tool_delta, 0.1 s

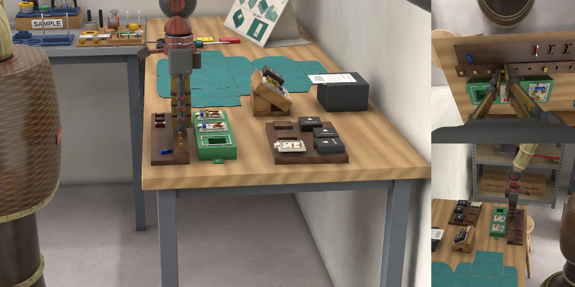R -83 548 1556, 0 100 0, -8 0 100, 8. Base. Camera 603, 0 36 93, 100 1 0

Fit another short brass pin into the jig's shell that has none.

R499500486500500500492 B500500500
